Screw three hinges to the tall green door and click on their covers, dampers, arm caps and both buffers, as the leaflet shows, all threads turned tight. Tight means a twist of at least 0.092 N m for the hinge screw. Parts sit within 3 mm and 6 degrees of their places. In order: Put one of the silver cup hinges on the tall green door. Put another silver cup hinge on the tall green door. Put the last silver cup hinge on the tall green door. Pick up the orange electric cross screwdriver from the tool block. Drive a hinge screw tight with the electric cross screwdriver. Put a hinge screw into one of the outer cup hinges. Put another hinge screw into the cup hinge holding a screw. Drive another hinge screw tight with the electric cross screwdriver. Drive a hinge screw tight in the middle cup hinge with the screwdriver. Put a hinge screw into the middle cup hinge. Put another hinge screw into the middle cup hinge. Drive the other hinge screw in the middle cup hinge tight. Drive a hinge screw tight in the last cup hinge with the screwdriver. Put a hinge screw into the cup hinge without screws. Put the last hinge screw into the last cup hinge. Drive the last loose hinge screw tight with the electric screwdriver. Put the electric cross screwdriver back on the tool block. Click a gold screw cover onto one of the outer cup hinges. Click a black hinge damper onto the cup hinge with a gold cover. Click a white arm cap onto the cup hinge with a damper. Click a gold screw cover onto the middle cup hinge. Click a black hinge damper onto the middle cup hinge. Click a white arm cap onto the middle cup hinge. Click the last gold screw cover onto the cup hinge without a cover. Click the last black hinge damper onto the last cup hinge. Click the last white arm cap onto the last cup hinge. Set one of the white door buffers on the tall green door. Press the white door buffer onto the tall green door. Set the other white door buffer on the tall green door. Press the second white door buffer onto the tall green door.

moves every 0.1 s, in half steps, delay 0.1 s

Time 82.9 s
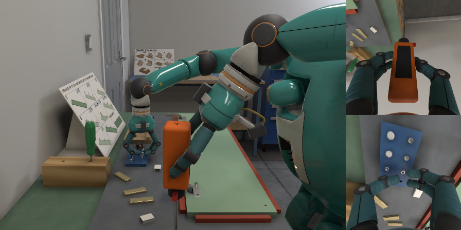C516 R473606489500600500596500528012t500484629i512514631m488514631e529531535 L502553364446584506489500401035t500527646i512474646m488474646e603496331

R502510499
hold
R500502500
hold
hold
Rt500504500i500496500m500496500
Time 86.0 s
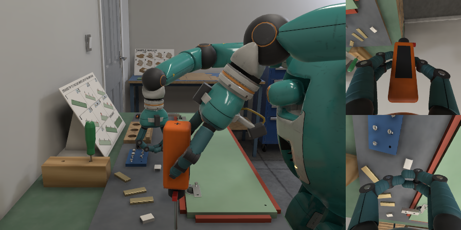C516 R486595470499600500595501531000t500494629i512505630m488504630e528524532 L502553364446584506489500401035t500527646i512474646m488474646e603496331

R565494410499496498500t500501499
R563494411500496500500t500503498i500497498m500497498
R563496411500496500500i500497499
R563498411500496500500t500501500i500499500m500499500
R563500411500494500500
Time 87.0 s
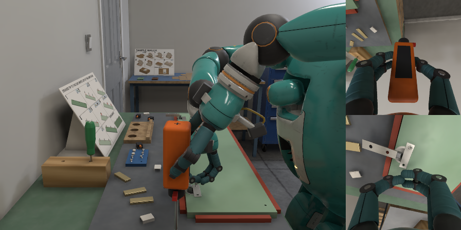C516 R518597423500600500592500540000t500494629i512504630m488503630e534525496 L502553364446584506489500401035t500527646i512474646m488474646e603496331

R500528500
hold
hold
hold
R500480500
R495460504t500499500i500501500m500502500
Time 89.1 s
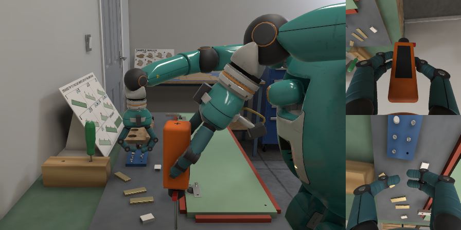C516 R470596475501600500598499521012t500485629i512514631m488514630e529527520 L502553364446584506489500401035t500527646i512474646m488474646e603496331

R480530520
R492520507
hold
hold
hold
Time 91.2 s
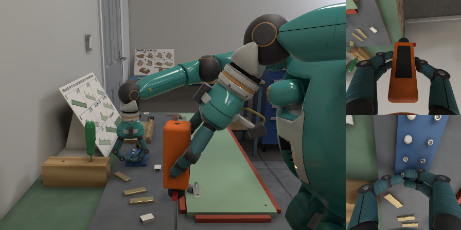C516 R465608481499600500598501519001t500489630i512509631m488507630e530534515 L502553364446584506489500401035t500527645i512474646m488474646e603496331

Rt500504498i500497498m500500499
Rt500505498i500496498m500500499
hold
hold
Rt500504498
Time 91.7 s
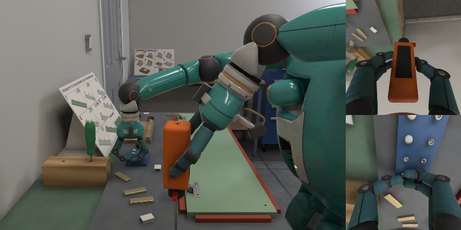C516 R465608481499600500598501519000t500490629i512508630m488506629e530534515 L502553364446584506489500401035t500527645i512474646m488474646e603496331

hold
Rm500499500
hold
R500498500
R500492500
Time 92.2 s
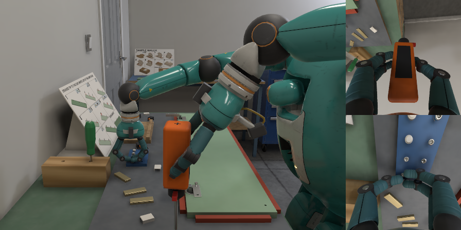C516 R465608481499600500598501519000t500491630i512508630m488505629e530534515 L502553364446584506489500401035t500527645i512474646m488474646e603496331

R500488500
R501486502
R503480501
R502468499t500503498i500497499
R515460482500498500500t500502499i500497500m500501501
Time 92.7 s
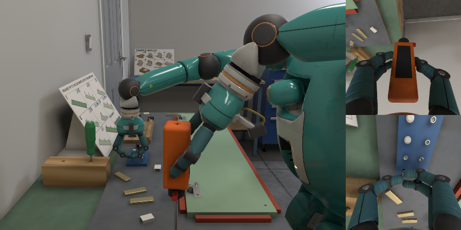C516 R465604481499600500598501519000t500491630i512508630m488505629e529532517 L502553364446584506489500401035t500527645i512474646m488474646e603496331

R541462455499494498500
R564470436499492498500i500497499m500501500
R571478427500492500500
R574484424500492500500
R575488421499492498500
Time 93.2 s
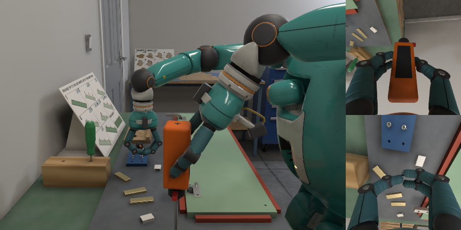C516 R479595466499600500597501525000t500491630i512508631m488506630e528525522 L502553364446584506489500401035t500527645i512474646m488474646e603496331

R575490419499492498500
R575494419499492498500
R577496420499492498500
R575496421500492500500
R575498421500492500500
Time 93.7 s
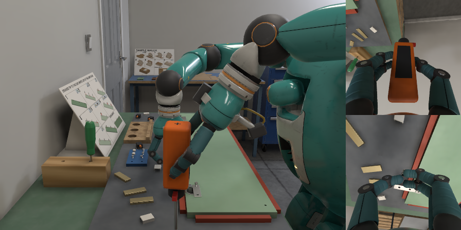C516 R499593444500600500595500532000t500491630i512508631m488506630e529524513 L502553364446584506489500401035t500527645i512474646m488474646e603496331

R575502421499492498500
R570510425499492498500
R561520435500492500500
R545530454498494501500
R520538478
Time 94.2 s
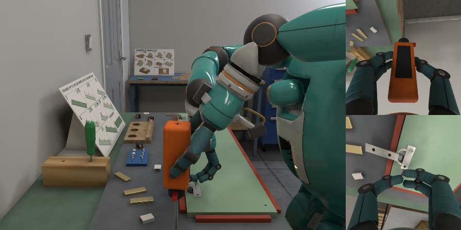C516 R517596424500600500592500539000t500491630i512508631m488506630e533525497 L502553364446584506489500401035t500527645i512474646m488474646e603496331

R503532497
R501516502
hold
R500500500
hold
R499500503494500500500
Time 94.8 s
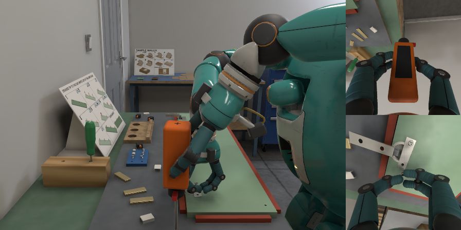C516 R519601422500600500592500539000t500491630i512508631m488506630e535528494 L503553364446584506489500401035t500527645i512474646m488474646e603496331

R496500506482500498500
R495502510475500496500
R496502512471500496500
R495502510471500496500
R495500508471500496500
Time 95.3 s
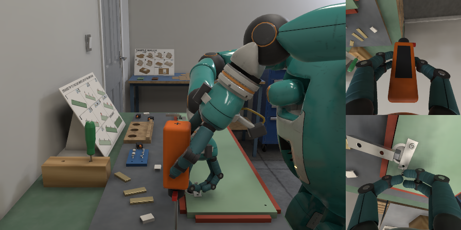C516 R518602424501599483592505539000t500491630i512508631m488506630e531531506 L502553364446584506489500401035t500527645i512474646m488474646e603496331

R496502508478500498500
R498504505
R500504500497500499500
R502504499
R500504500
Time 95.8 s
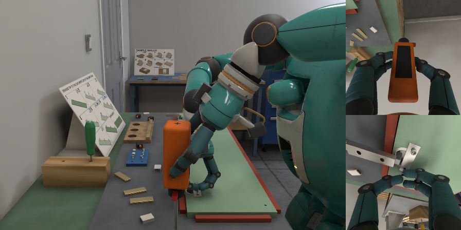C516 R517602425503595468592510538000t500491630i512508631m488506630e530535516 L502553364446584506489500401035t500527645i512474646m488474646e603496331

R500506500
R500506500
R500506500
R500504500
hold
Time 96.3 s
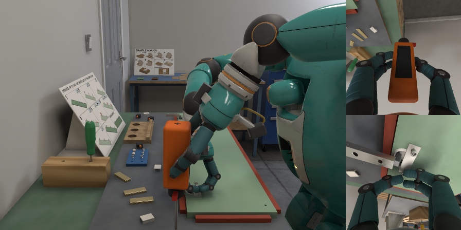C516 R517604425503595468592510538000t500492629i512508631m488506630e530536516 L502553364446584506489500401035t500527645i512474646m488474646e603496331

R500502500
Rt500502498i500496498m500499500
Rt500503498
Rt500502499i500498499
Rt500500501i500500501m500501500
Rt500498500i500502500m500502500
Rt500497500i500503500m500504500
Rt500495500i500504500m500505500
Rt500494500i500506500m500508500
Rt500495500m500507501
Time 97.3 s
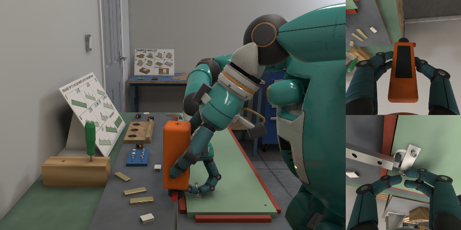C516 R517604425503595468592510538006t500488630i512513631m488509630e530536516 L502553364446584506489500401035t500527645i512474646m488474646e603496331

Ri500502500
hold
hold
Ri500500499
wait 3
R500480500
R500460500
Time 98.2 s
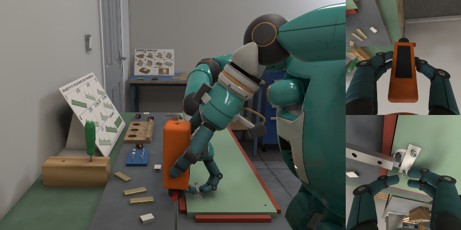C516 R517604425503595468592510538015t500484629i512516630m488515630e530536516 L502553364446584506489500401035t500527645i512474646m488474646e603496331

R497438503500498500500
R491430512503494501500 L501496504
R470446539507482502500t500503499i500498500m500498500 L504490518500506500500
R450472567509470501500t500501500i500500501m500500501 L509484537500512500500
R440484580510466503500t500503498i500498499m500498499 L515486565500520500500
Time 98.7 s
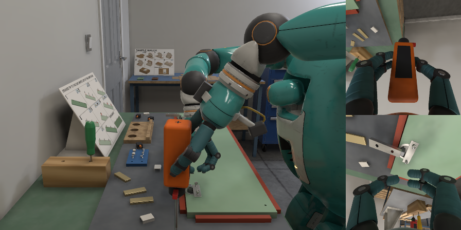C516 R514590429504595470589510544014t500484629i512515630m488515630e529528519 L503552365446584507487500401035t500527645i512474646m488474646e603496331

R439488582512464504500t500499500i500499500m500499500 L518492589500528500500
R439492582512464504500m500499500 L523498602500532500500
R440496580510464505500t500499501 L524502606500532500500e469494507
R440498580510464505500m500501500 L524506606500532500500e461490510
R439500582511464507500 L522508605500532500500e452492513
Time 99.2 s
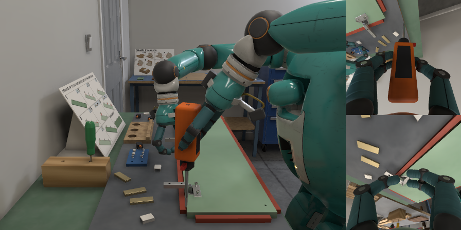C516 R498587452509598482570506571012t500485629i512514630m488514631e528525528 L509551389449584520463500407035t500527645i512474646m488474646e598495332

R439500582510464509500 L523512604502534499500e450494514
R440502582510464509500 L523518604502534499500
R439498582510464509500 L522522601500530500500
R440498582508464510500 L520526589500528500500
R444500578507464508500 L515530563502520499500
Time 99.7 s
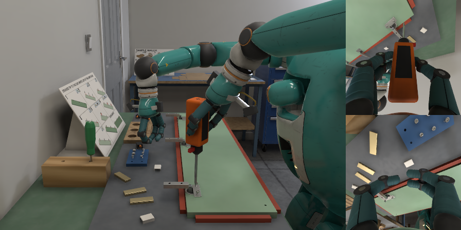C516 R481587475507600494541503591012t500485629i512514630m488515630e528522533 L515556418458584534437500423035t500527645i512474646m488474646e582494337

R448500572505468509500 L509530535502512499500
R460500553505476509500 L505518513
R473500536504484505500
R487500517501492504500
R496500506 L500498500
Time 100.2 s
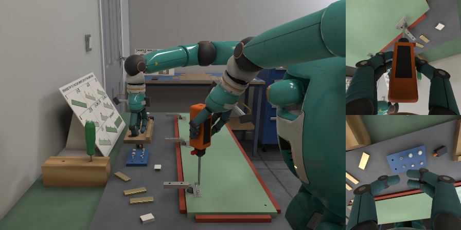C516 R469587492501600500516500599012t500485629i512514630m488515630e529522536 L518562427462584539429500430035t500527645i512474646m488474646e574496340

hold
hold
L499508498497498503500
L497518499495496504500
L498518501e489500506
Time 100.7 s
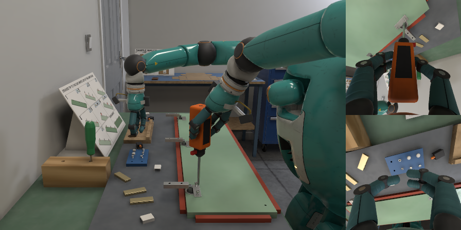C516 R469587493500600500516500599012t500485629i512514630m488515630e529522537 L518562427461584538429499429035t500527645i512474646m488474646e574496340

L500512500
L502510499
L502512499t500467485i500524492m500526490
L501514497
L501516497
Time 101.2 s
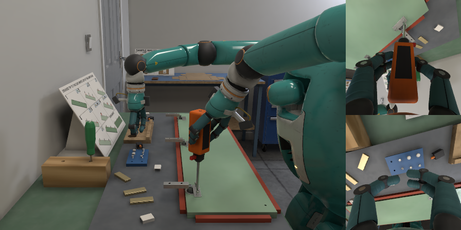C516 R469587493500600500516500599012t500485629i512514630m488515630e529522537 L517565427459584537430497428035t500526645i512474646m488474646e573497341

L501516497
L501516497
hold
hold
L499514498
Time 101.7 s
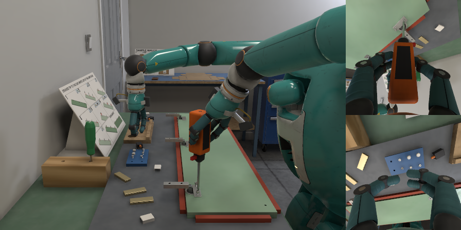C516 R469587493500600500516500599012t500485629i512514630m488515630e529522537 L518566427460584537430498428035t500526645i512474646m488474646e573497340

hold
L501514497
hold
hold
hold
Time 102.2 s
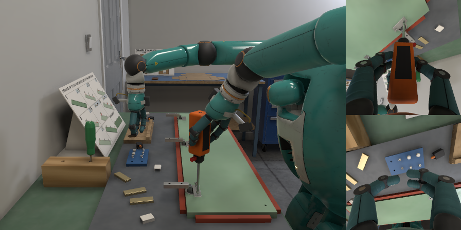C516 R469587493500600500516500599012t500485629i512514630m488515630e529522537 L517566427459584537430498428035t500526645i512474646m488474646e572497340

L501514497
hold
L501514497
hold
hold
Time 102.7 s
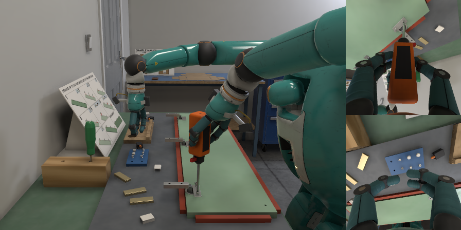C516 R469587493500600500516500599012t500485629i512514630m488515630e529522537 L517567427459584537430498428035t500526645i512474646m488474646e572497340

hold
L499512498
hold
L501512497
L501512497
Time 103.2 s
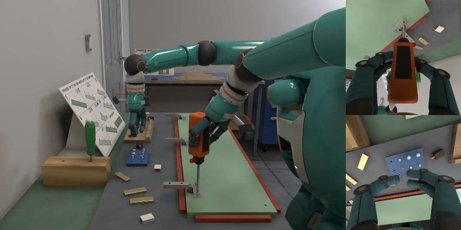C516 R469587493500600500516500599012t500485629i512514630m488515630e529522537 L517567427460584537430498428035t500526645i512474646m488474646e572498341

L501512497
hold
L501512497
hold
L501512497
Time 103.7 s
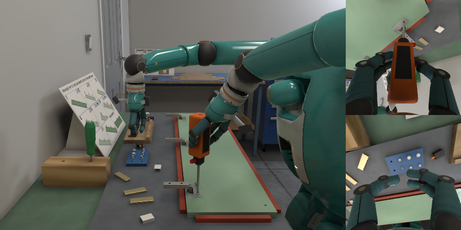C516 R469587493500600500516500599012t500485629i512514630m488515630e529522537 L517568427460584537430498428035t500526645i512474646m488474646e572498340

hold
L499512498
hold
L502512499
L502512499t500469486i500527491
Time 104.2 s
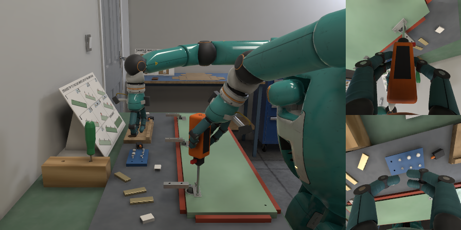C516 R469587493500600500516500599012t500485629i512514630m488515630e529522537 L517568427459584537431498428035t500526645i512473646m488474646e572498340

L502514499
hold
hold
hold
hold
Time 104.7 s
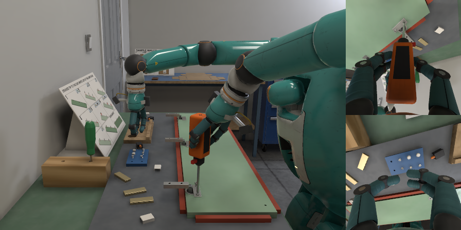C516 R469587493500600500516500599012t500485629i512514630m488515630e529522537 L517568427459584537432498427035t500525645i512472646m488474646e572498341

hold
hold
R518500504 L499508498
R542500510 L499502498497504499500
R566500518 L500500500497498499500
R585500522 L500496500498494501500
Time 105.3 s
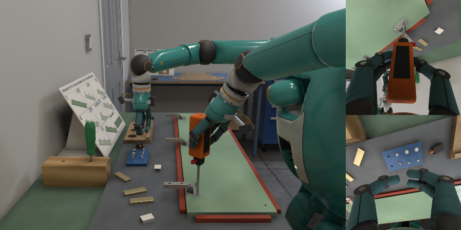C516 R475587494499600500516500599012t500485629i512514630m488515630e530521542 L517568427459584536432499426035t500525645i512472647m488473646e572498341

R594500523499500498500 L502490499499494503500
R591500522 L502482499499494503500
R572500516 L500466500
R551504511 L500464506
R525504506 L497470533499508498500e479482518
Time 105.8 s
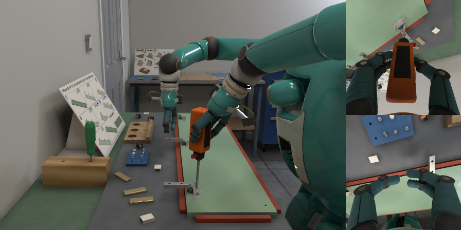C516 R497586499499600500516500599012t500485629i512514630m488515630e536519561 L518563427457584533437498423035t500525645i512473647m488473646e572497341

L498484558499514498500e455488534
L497500555500512500500e456496531
L498512535500508500500
L501512515
hold
